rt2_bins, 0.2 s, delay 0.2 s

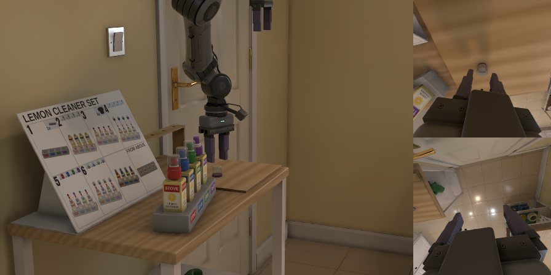R 348 -394 410, 0 0 -100, 0 -100 0, 94. L 261 213 67, 0 0 -100, -40 -92 0, 40. Base. Camera -476 1834 505, 42 -88 -21, -90 -43 -1

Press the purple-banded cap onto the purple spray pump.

0 128 128 128 128 128 128 0 128 127 120 128 128 128 146 128 128 128
